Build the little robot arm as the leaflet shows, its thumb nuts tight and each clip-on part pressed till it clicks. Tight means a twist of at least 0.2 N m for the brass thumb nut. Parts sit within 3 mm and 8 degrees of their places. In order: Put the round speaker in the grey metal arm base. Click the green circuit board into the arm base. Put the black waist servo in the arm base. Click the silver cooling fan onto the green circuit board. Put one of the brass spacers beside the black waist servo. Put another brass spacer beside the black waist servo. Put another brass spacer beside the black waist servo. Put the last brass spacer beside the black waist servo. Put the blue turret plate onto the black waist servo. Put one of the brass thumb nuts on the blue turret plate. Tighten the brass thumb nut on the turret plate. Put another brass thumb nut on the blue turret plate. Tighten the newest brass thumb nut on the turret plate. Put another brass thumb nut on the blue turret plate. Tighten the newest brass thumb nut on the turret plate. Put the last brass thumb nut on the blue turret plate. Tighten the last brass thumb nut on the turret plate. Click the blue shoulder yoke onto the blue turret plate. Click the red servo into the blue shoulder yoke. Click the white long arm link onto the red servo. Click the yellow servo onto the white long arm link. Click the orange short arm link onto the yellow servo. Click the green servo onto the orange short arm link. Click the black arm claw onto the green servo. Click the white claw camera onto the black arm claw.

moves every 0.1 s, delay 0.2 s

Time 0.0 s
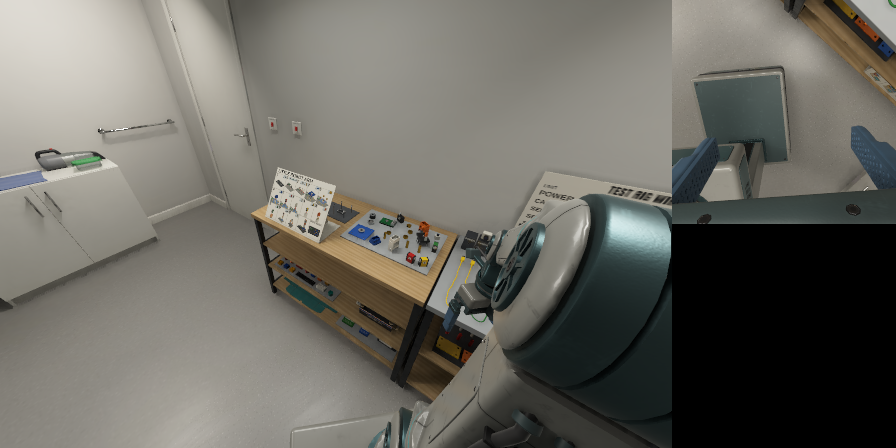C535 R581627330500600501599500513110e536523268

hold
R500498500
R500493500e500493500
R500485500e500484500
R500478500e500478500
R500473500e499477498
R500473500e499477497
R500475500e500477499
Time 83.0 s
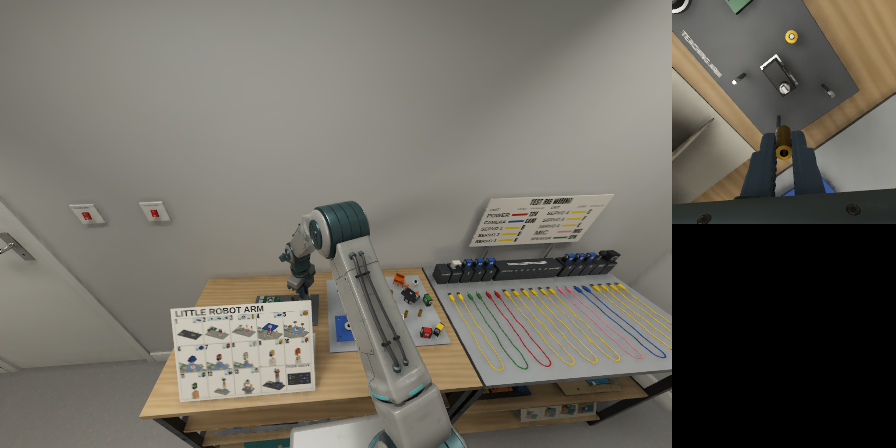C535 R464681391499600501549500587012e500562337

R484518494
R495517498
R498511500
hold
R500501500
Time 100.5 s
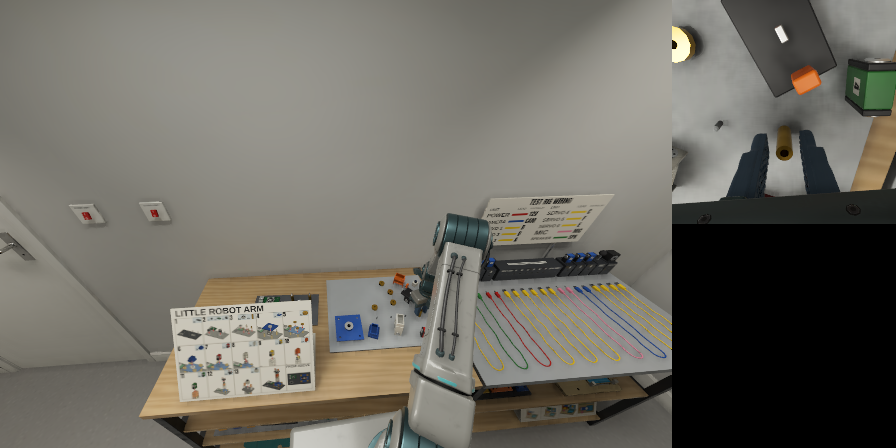C535 R585706391500600501595500531026e566574346

hold
hold
hold
R500490500e495493498
R499478500
R490467500500498500500
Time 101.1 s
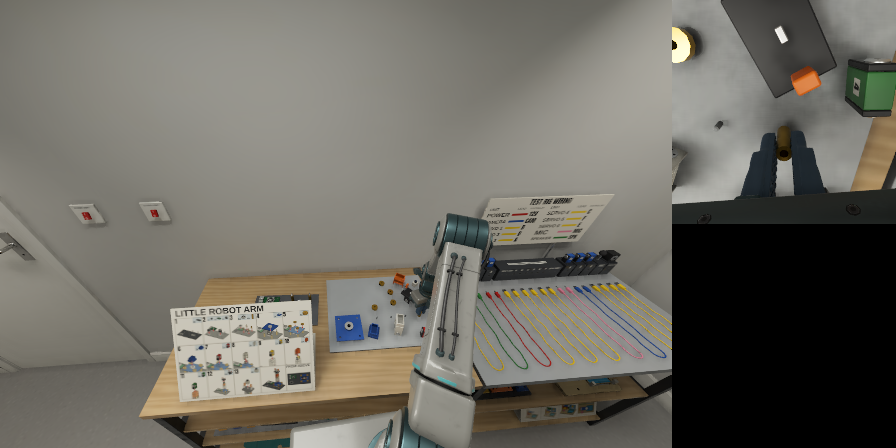C535 R585706391500600501595500531012e566574346

R480465498500497500500
R463472499500495500500
R449482499499494500500
R440491499499493500500
R439493499500493500500
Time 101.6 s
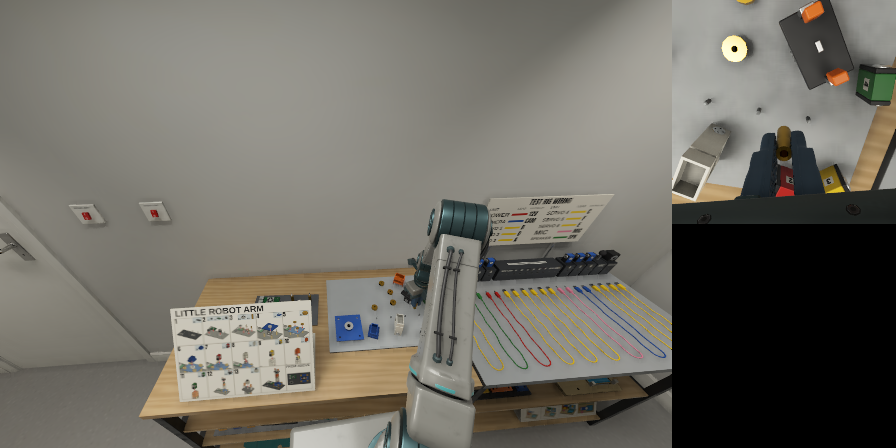C535 R575691391500600501593500536012e559563341

R440494499500492501500
R440494499500492501500
R440494500500492500500
R439494499500493500500
R439493499500492500500
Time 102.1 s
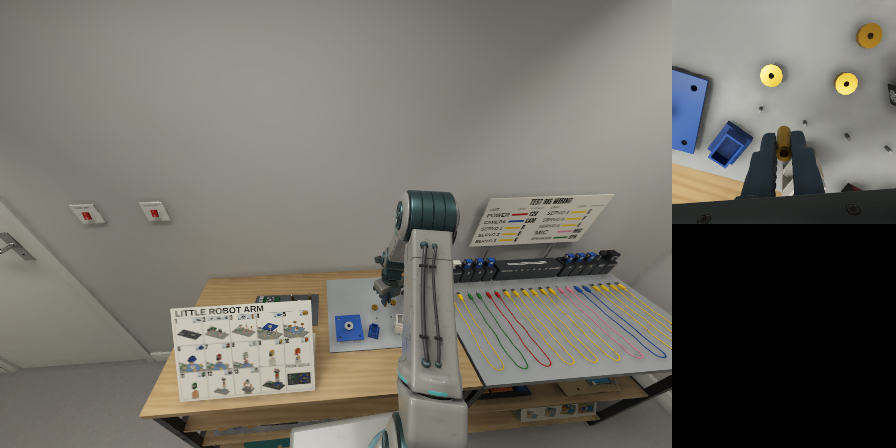C535 R544688390499600501588500548012e542557340

R440494499500492500500
R440494499500492500500
R440494499500493501500
R440493500500493501500
R440494500500492500500
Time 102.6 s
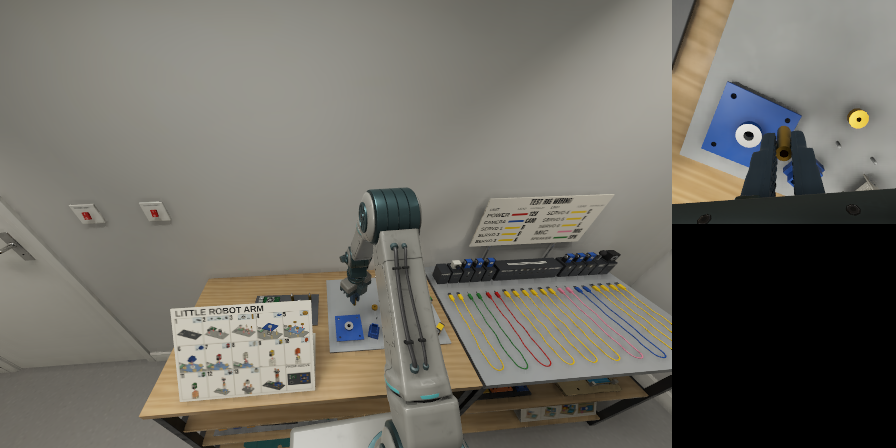C535 R513685389500600501580500559012e524555338

R439494499500492500500
R440495499500493500500
R445496499500493500500
R452501500500494500500
R466510500500496501500
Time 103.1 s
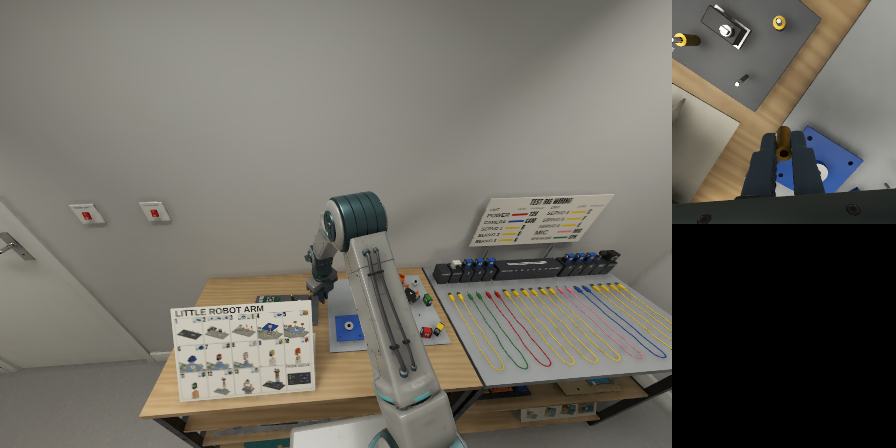C535 R483682388499600501572500569012e508556336

R480518500500497501500
R492518500
R497513500
hold
hold
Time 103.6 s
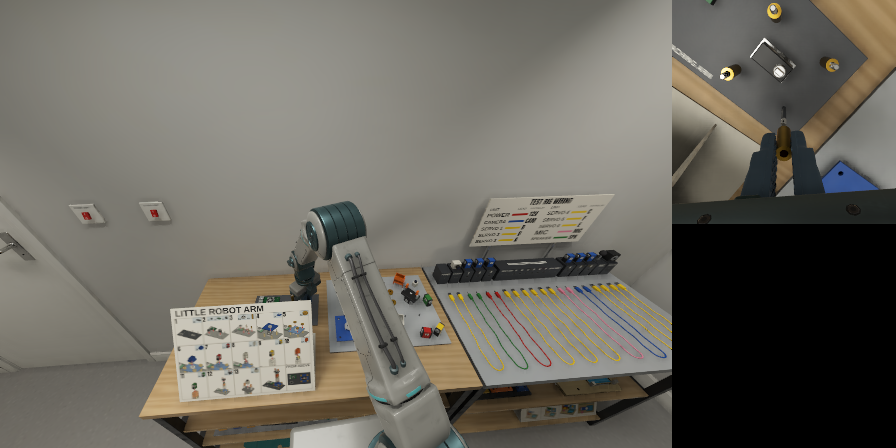C535 R470688388499600500568501573012e500562337

hold
R500500500
hold
R500502500
R500506500
R500509500
R500510500
